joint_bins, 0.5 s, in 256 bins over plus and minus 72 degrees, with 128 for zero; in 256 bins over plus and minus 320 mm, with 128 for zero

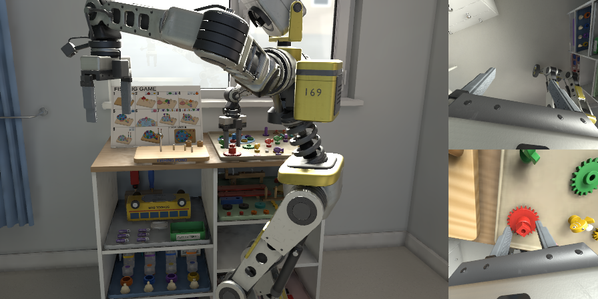R joints 99 79 -126 120 -103 66 77, 326 -344 809, 0 0 -100, -55 -83 0, 50. L joints 30 106 -16 108 108 -100 13, 309 466 1061, 0 0 -100, 0 -100 0, 110. Torso joints 386. Base. Camera -246 1175 1197, 36 -90 -24, -93 -37 1

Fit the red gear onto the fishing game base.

124 126 127 126 126 123 129 115 128 128 128 128 128 128 128 255 128 128 128 128
